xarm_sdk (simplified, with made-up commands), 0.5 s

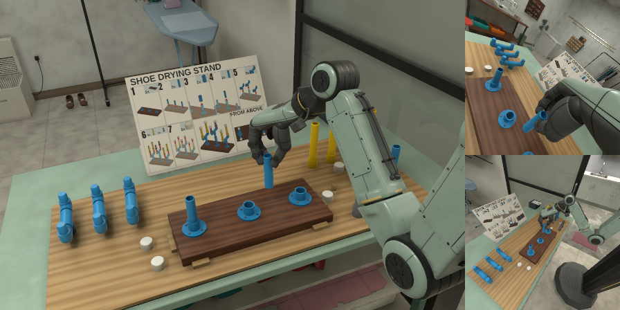R 558 30 181, 6 1 -100, 93 36 6, 10, tips 20 41 148, 31 72 150, 8 70 149, -13 52 67. Base. Camera -80 436 695, 75 -37 -55, -47 -88 -6
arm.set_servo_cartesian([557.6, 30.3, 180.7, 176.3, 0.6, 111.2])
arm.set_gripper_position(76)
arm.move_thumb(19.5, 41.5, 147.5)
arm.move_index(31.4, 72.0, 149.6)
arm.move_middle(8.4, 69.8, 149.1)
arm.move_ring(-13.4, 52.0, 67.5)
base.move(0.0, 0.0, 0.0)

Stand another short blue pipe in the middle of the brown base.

arm.set_servo_cartesian([556.5, 89.5, 165.8, 175.9, 0.1, 110.7])
arm.set_gripper_position(0)
arm.move_thumb(21.5, 67.0, 137.5)
arm.move_index(28.3, 56.6, 143.6)
arm.move_middle(7.1, 59.7, 144.0)
arm.move_ring(-13.4, 51.4, 67.4)
